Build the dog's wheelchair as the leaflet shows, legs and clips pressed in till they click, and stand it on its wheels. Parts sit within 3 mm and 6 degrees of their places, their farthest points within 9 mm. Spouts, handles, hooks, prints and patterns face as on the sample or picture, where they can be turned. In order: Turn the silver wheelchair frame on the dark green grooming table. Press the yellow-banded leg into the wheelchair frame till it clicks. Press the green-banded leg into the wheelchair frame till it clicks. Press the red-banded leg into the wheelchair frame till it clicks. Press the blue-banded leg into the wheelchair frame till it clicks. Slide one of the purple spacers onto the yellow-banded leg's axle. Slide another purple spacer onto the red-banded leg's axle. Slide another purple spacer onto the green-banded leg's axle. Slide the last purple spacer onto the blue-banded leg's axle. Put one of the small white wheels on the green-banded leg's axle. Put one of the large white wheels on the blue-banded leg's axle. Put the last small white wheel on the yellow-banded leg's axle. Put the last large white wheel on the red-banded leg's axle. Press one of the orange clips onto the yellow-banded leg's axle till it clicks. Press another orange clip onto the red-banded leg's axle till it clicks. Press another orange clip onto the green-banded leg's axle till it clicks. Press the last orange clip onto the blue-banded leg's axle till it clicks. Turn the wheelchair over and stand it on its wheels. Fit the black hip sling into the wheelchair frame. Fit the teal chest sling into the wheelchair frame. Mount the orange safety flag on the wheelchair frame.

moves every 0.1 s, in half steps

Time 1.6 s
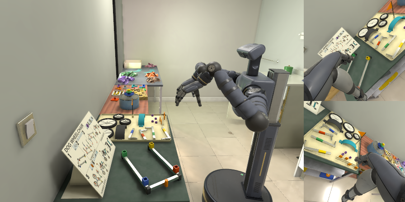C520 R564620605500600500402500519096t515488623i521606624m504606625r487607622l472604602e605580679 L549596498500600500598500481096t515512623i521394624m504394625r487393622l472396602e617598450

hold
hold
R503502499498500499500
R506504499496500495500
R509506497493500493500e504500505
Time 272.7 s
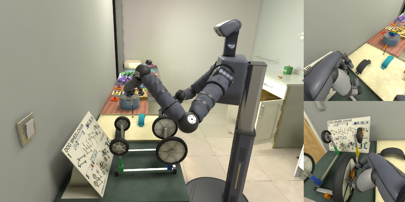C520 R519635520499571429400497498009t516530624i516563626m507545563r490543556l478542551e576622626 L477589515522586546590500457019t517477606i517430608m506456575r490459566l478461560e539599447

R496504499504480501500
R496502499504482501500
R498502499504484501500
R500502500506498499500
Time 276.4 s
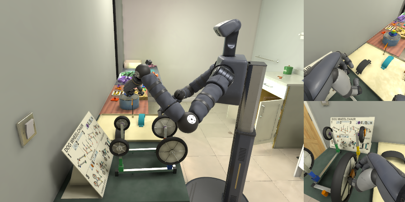C520 R519636519501576435400496494007t516531624i515563625m507545563r490543556l478542551e572619626 L477589515522586546590500457019t517477606i517430608m506456575r490459566l478461560e539599447

Le509474477
Le517446454
Le519436450
Le515436460
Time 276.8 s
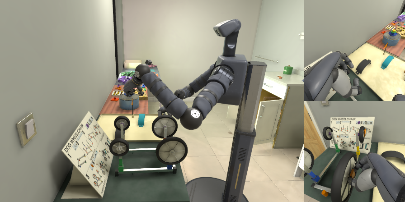C520 R519636519500576435400496494007t516532624i515563625m507545563r490543556l478542551e572619626 L477589515522587545590500457019t517477606i517430608m506456575r490459566l478461560e542589439

Le516438465
Le515440471
Le513446477
L502498501e511456483
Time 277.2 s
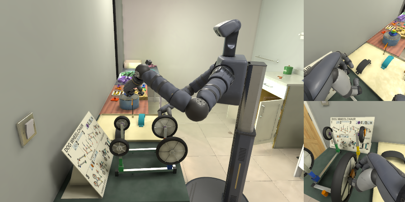C520 R519636519501576435400496494007t516532624i515563625m507545563r490543556l478542551e572619626 L477589515522586545590500457019t517477606i517430608m506456575r490459566l478461560e545576433

Le508462488
Le507466490
Le505472493
Le503476495
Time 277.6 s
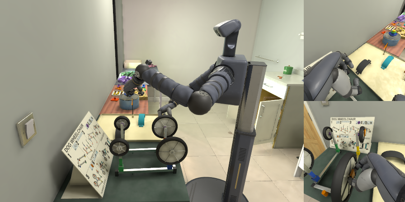C520 R519636519501576435400496494007t516531624i515563625m507545563r490543556l478542551e572619626 L477589515522586546590500457019t517477606i517430608m506456575r490459566l478461560e547569431

hold
Le503484495
Rt502532486i507466483 Le503480495
hold
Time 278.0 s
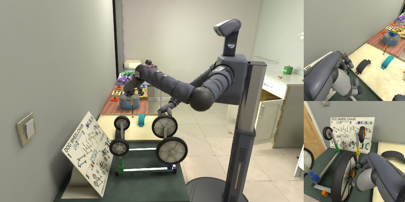C520 R519636519501576435400496494007t516531624i515563625m507545563r490543556l478542551e572618626 L477589515522586546590500457019t517477606i517430608m506456575r490459566l478461560e547565430

Re499502502 Le501486498
hold
hold
hold
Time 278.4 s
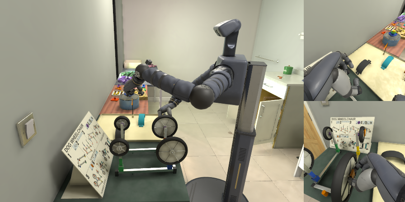C520 R519636519501576435400496494007t515531624i515563625m507545563r490543556l478542551e572619626 L477589515522586546590500457019t517477606i517430608m506456575r490459566l478461560e548563430

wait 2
Lt500500502i500498503
Lt501506510i498491511
Lt501518516i498478516
Lt498529515i499471512
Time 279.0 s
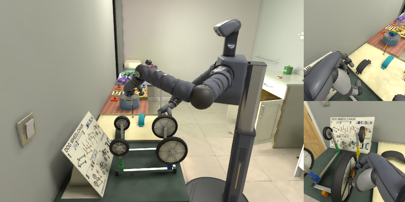C520 R519636519501576435400496494007t515531624i515563625m507545563r490543556l478542551e572619626 L477589515522586546590500457031t518484617i515419620m506456575r490459566l478461560e548563430

Lt499526507i500477504
Lt499518500i501489499
Lt499508498i501496499
hold
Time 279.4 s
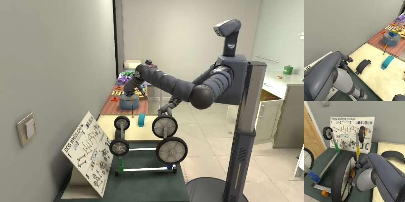C520 R519636519501576435400496494007t515531624i515563625m507545563r490543556l478542551e572619626 L477589515522586546590500457069t516511623i515398625m506456575r490459566l478461560e547563430

Li500497499
hold
hold
R502500501
R501506503t502530486i506467484
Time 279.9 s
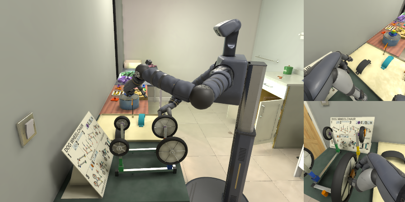C520 R519636519500576435400496494007t515531624i515563625m507545563r490543556l478542551e572619626 L477589515522586546590500457072t515512623i515395624m506456575r490459566l478461560e547563430

Rt501515495i503483494
R503502499t500499500i500501500
Rt500499500i499502500
R501500498t500497500i500502500 Lt500498501i500501500
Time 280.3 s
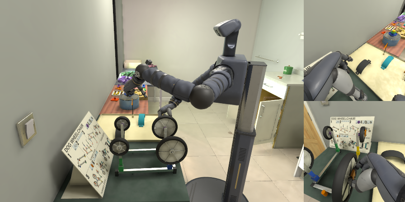C520 R519637520500576435400496494011t515529624i515565626m507545563r490543556l478542551e573619626 L477589515522586546590500457072t515512623i515395624m506456575r490459566l478461560e547563430

R501496506t501497500i500503500 L504502505503502502500t500486502i500509502
R499494516t501495500i500504500m500499503r500498502l500499502 L508506513508502503500t500484501i500512501
R499488530m500498507r500497504 L517514528515506506500t500487501i500515501
R497480544i500501500m499498507r500498506l501498505 L526524544524510511500t500494500i500512500
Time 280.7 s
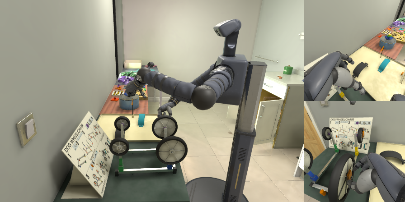C520 R519635524500576435400495494017t516525624i515569626m507544568r490541559l478541553e573618629 L479591520520583552589507454048t515496627i515410625m506456575r490459566l478461560e549563429

R499476558t499500501m499499507l501499503 L530530555529510515500i500512500
R505474571503502499500m500500502r500500503l501498505e510478563 L532534563530512516500t500499498i500512500
R507472582503504499500m500500502r500500502e516474572 L535540570530514516500t500493499i500512500e491510506
R508472591503506499500m500500502r500500502e526472576 L538544579529516515500t500490500i500512500e475516515
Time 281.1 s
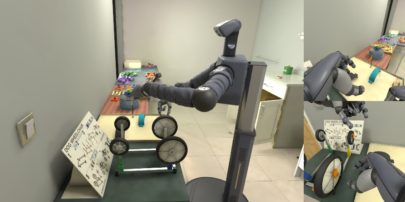C520 R520629541499577436400495496016t515525625i515569626m506543572r490540563l479539558e576614643 L487599535517571568581529450036t515492625i515425626m506456575r490459566l478461560e550565429

R512472596504506498500r500500502l500500502e532470577 L536546585523516513500t500489500i500505500
R511470597504506498500r500500502e536466578 L535550587515516513500t500489500i500505500
R511470597504506498500m500501501r500500502e541462574 L531550589509516511500t500490500
R512468596504506498500m500501501e545458572 L528550590503516507500t500501500
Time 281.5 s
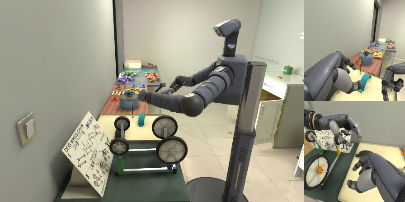C520 R522622563496579438400497502016t515525625i515569626m506543573r490540566l478539560e584607660 L494610555520566573572540443020t515479625i516431626m506456575r490459566l478461560e540574436

R512470596504506498500e550456568 L527552588497516505500t500495499i500508498m500500499r500500499l501500499
R512470596504506498500e555454564 L526550590493516503500t500496500i499500500r500500501l501500500
R512470596504506498500e560452561 L522550592489516502500t500493499i500505499r500501500
R512470596503506499500e564448556 L519552593484518501500t501487497i502510497m500500497r500500498l500500498
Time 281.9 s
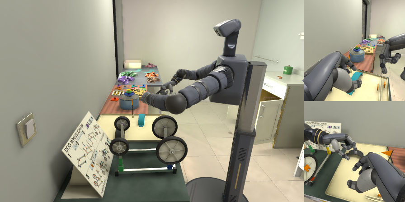C520 R525616584494580441400498506016t515525625i515569626m506543574r490540566l478539560e596596674 L500622575528570565563538432014t515475624i515435625m507456574r490460566l479461559e526578451

R512470596503506499500 L515552592479518498500t500499500i500498500m500500501r499500500l500500501
R512470596504506498500 L510550592475520498500r500500501l500500501
R511470597504506498500 L507548589475522498500
R512470596504506498500 L505550585475524498500
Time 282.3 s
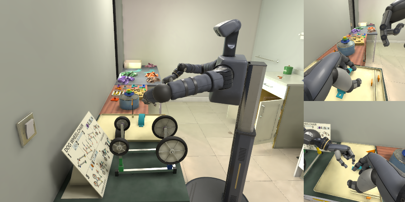C520 R527609606492582443401498512016t515525625i515569626m506543574r490540566l478539560e612585684 L502634595540579546551522417015t515474624i515433625m507456575r490460566l479461560e512575476

R511468594504506498500 L505550574478528500500e478520611
R511470594503506499500 L509550562481530499500e491532598
R512470596503506499500 L517554553484532499500e503546592
R512470596504506498500 L529560546488534497500e511552590
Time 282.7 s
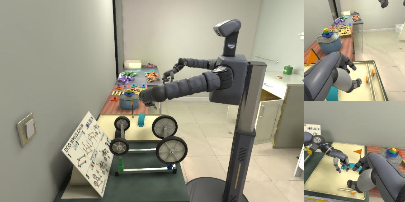C520 R530602627490584446401499516016t515525625i515569626m506543574r490540566l478539560e627575688 L506646607550584523529509405015t515475624i515432625m507456575r490460566l479461560e509582499

R512470596504508498500 L536566544490534493500e521554594
R511470594504508498500 L538572543490532490500e531554601
R511470594504506498500 L536562536492526490500e533544593
R512470596503506499500 L528546526494518491500
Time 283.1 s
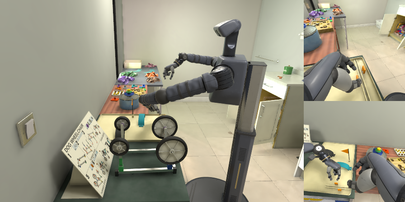C520 R532595649488585449402500522016t515525625i515569626m506543574r490540566l478539560e638569689 L514660615559580505507501400015t515475624i515432625m507456575r490460566l479461560e516594520

R513470594504506498500 L515526513496510495500
R511470590504506498500 L506510502498504499500
R509476576503506499500 L498500499
R506484552503504499500
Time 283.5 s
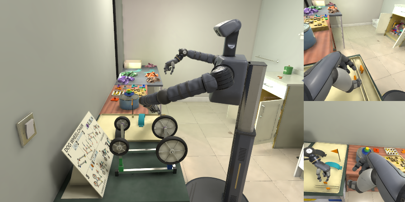C520 R534590667487586451403500526016t515525625i515569626m506543574r490540566l478539560e643566688 L516662616561580502504500400015t515475624i515432625m507456575r490460566l479461560e518596526

R502490528
R500496510
hold
hold
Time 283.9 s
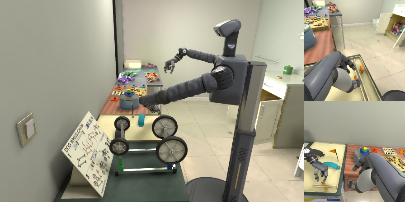C520 R535589670487587452403500526016t515525625i515569626m506543574r490540566l478539560e643566688 L516662616560580502504500400015t515475624i515432625m507456575r490460566l479461560e518596526

hold
L500502500
L500510500
L500520500
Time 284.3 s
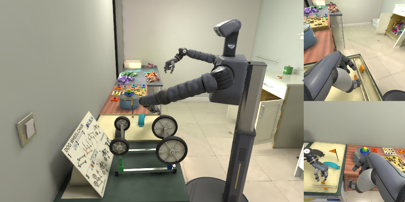C520 R534589670487587452403500526016t515525625i515569626m506543574r490540566l478539560e643566688 L515664616560580502504500400015t515475624i515432625m507456575r490460566l479461560e519596526

L500528500
L501532498
L501528498
L500522500
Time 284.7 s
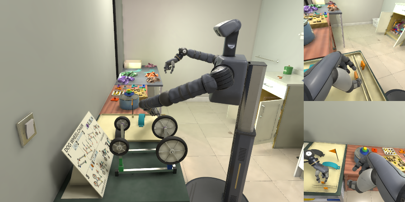C520 R534589670487587452403500526016t515525625i515569626m506543574r490540566l478539560e643566688 L516670616560580502504500400015t515475624i515432625m507456575r490460566l479461560e522600530

L500518500
L500514500t500495500i500503500
L500508500500502500500
Lt500495500i500504500
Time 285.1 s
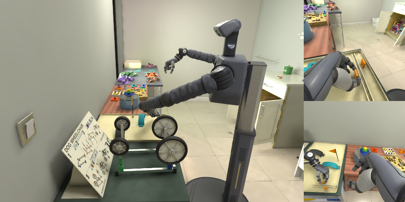C520 R534589670487587452403500526016t515525625i515569626m506543574r490540566l478539560e643566688 L515673616561580502503500400011t515471624i515434625m507456575r490460566l479461560e524602532

Lt500496500i500504500
Lt500497499i500503499m500500499
Lt500490497i501509497m500500497r500500498l500500498
Lt501483494i502516494r500500497
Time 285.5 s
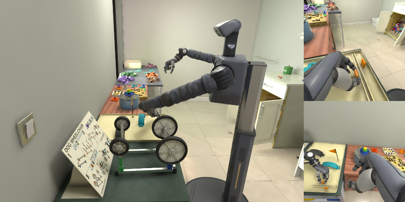C520 R534589670487587452403500526016t515525625i515569626m506543574r490540566l478539560e643566688 L515673616560580502503500400008t515469624i515436625m507456573r490460565l479461559e524602533

L500494500t502481494i503517494m500500497l501500497
L500486500i503518494m500500497r500500497
L500474500m500500497r500500497l501499497
L501464498m500500497r500500497
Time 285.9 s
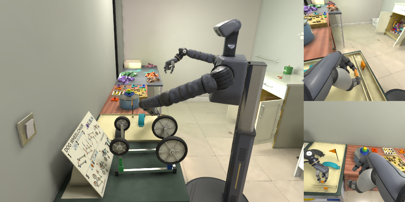C520 R534589670487587452403500526016t515525625i515569626m506543574r490540566l478539560e643566688 L516669616560580502503500400008t515469624i515437625m507456569r490460561l479460556e522601530

L501458498m500500497r500500497l500500498
L498460499m500500497r500500497l500500498e479470481
L500470500e485476487
L500480500m500500497r500499498l500499498
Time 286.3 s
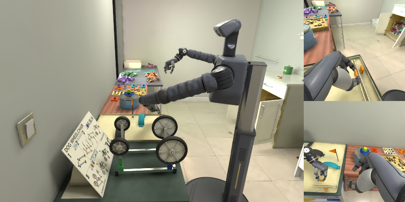C520 R534589670487587452403500526016t515525625i515569626m506543574r490540566l478539560e643566688 L516661616560580502503500400008t515469624i515437625m507456566r491460558l479460553e518595526

L500490500
hold
Lm500499498r499499499l500499499
hold
L499500497
L495494487500496500500r500499499l500500499
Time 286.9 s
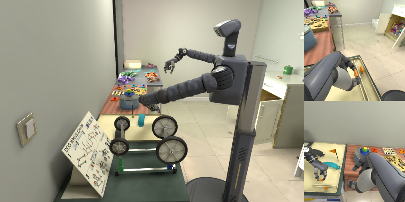C520 R534589670487587452403500526016t515525625i515569626m506543574r490540566l478539560e643566688 L515660616560580502503500400008t515469624i515437625m507455563r490459557l478458552e518595525

L486484471499494502500
L471472446497490501500
L461462425497486501500
L458456413497484501500e473458402
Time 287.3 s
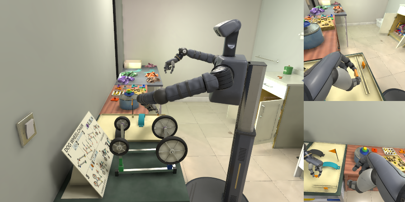C520 R534589670487587452403500526016t515525625i515569626m506543574r490540566l478539560e643566688 L510655605559580505511498401008t515469624i515437625m507455563r490458556l478458551e512591511

L460454410496482499500e480452402
L463456409496482499500e490456401
R502500501 L464456410497482501500e499460402
L465456409499482502500e507464405
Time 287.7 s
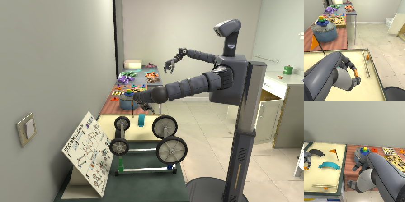C520 R535589670487587452403500526016t515525625i515569626m506543574r490540566l478539560e643566688 L501645585558581512525496403008t515469624i515437625m507455563r490458556l478458551e510580489

L467456407499482502500e515462404
L468458405497480501500
L468458405497478501500
L469458404500480500500
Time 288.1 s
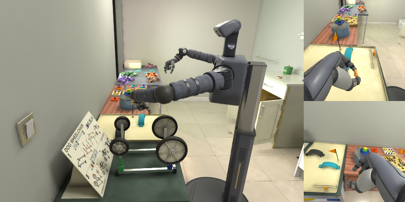C520 R534589670487587452403500526016t515525625i515569626m506543574r490540566l478539560e643566688 L494635565554582520540495409008t515469624i515437625m507455563r490458556l478458551e515573467

L471460405500480500500e540472421
L471460405500478500500e545472424
L471462405500478500500e548478429
L469462404500478500500e548480436
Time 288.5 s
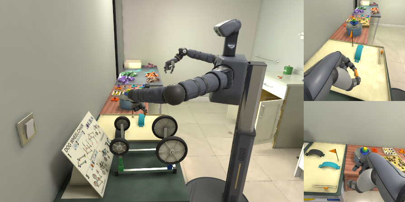C520 R535589670487587452403500526016t515525625i515569626m506543574r490540566l478539560e643566688 L487626543549582529555496417008t515469624i515437625m507455563r490458556l478458551e525567450

L469462404500476500500e548484443
L469464404501476498500e550488447
L468462405503478499500e548488455
L469464404503476499500e547490459
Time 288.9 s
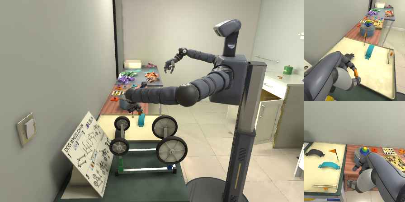C520 R535589670487587452403500526016t515525625i515569626m506543574r490540566l478539560e643566688 L480618522543581539570497428008t515469624i515437625m507455563r490458556l478458551e536564438

L469466404501476498500
L469468404501476498500
L468470401502476497500
L471472400502474497500
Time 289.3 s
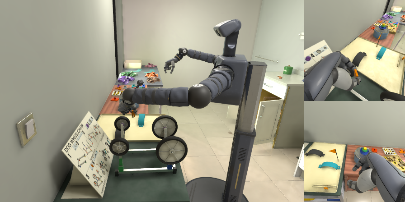C520 R535589670487587452403500526016t515525625i515569626m506543574r490540566l478539560e643566688 L472611501536580548582497443008t515469624i515437625m507455563r490458556l478458551e546563431

L471476400502474497500
L475482398502474497500
L478488398501472498500
L481494397501470498500
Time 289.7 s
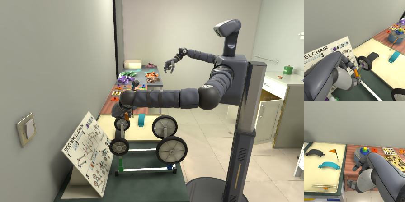C520 R535589670487587452403500526016t515525625i515569626m506543574r490540566l478539560e643566688 L466606478527579556592496462008t515469624i515437625m507455563r490458556l478458551e553563427

L484500395502470501500
L489506396502470501500
L493512393502470501500
L496518396502468504500
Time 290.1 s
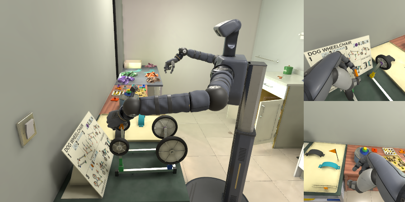C520 R535589670487587452403500526016t515525625i515569626m506543574r490540566l478539560e643566688 L463607455512578562599497484008t515469624i515437625m507455563r490458556l478458551e559562424

L501526399502466504500
L504528409502470504500
Re501500498 L504528427502474504500e522508493
L501526467501484503500
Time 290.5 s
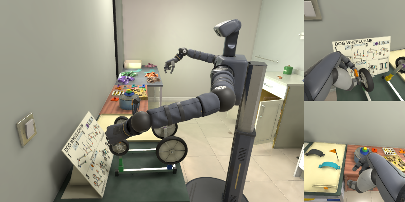C520 R535589670487587452403500526016t515525625i515569626m506543574r490540566l478539560e643566688 L463613435495576564600500507008t515469624i515437625m507455563r490458556l478458551e565563422

L499522502499494502500
L498514513
Lt501481494r500499500
hold
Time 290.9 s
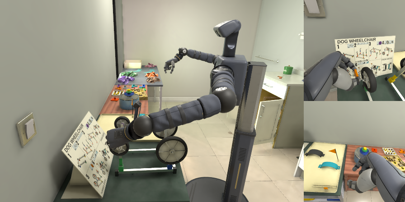C520 R534589670487587452403500526016t515525625i515569626m506543574r490540566l478539560e643566688 L463616435493577564600501510008t515469624i515437625m507455563r490458556l478458551e566563422

hold
L501504503503498499500
L501508506
L502516511504496501500
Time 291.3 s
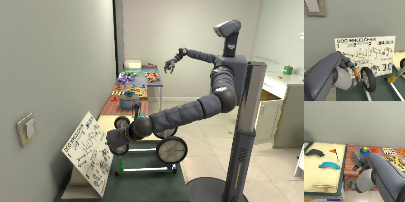C520 R535589670487587452403500526016t515525625i515569626m506543574r490540566l478539560e643566688 L463617436493576565599500511008t515469624i515436625m507455563r490457556l478458551e566563422

L502522518507494500500
L503526521508494498500
L503526521508494498500
L503520521507498500500
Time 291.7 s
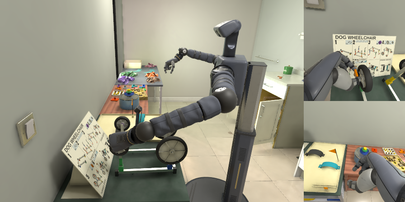C520 R535589670487587452403500526016t515525625i515569626m506543574r490540566l478539560e643566688 L463623440490572569599499515008t515469624i515436625m507455563r490457556l478458551e566563422

L500512522504502501500
L498504518502504501500
L498502513500504500500
L500502507500498500500
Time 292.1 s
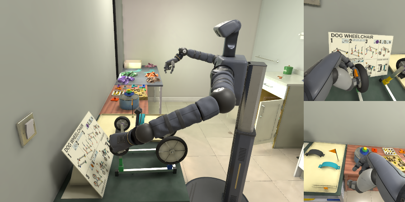C520 R535589670487587452403500526016t515525625i515569626m506543574r490540566l478539560e643566688 L463624444491571570599499513008t514469624i515436625m507455563r490457556l478458551e565564422

L502504504500492500500
L502506504500486500500
L502506501500486500500t505482494
L499504502498498499500
